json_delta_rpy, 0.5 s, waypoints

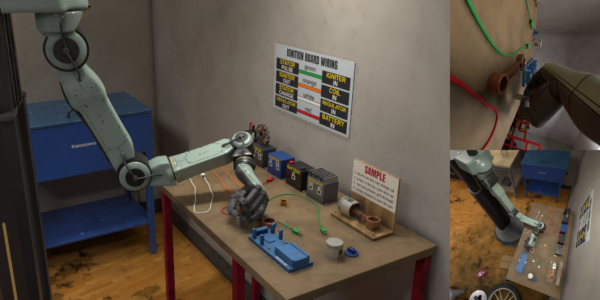R 513 -189 26, -63 -51 -59, 60 -80 5, 0, tips 23 42 129, 24 69 131, 8 53 82, -13 50 73. Base. Camera 217 -1505 734, 18 92 -35, 98 -19 0

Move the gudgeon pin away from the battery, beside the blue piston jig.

{"arm": {"position": {"x": 1.8, "y": 1.3, "z": -0.9}, "rotation": {"roll": -3.0, "pitch": 4.3, "yaw": 1.0}, "thumb": {"thumb_x": 0.6, "thumb_y": 2.9, "thumb_z": -1.2}, "index": {"index_x": 1.0, "index_y": -2.9, "index_z": -2.0}, "middle": {"middle_x": 0.0, "middle_y": 0.1, "middle_z": 0.2}, "ring": {"ring_x": 0.0, "ring_y": 0.0, "ring_z": 0.1}}}
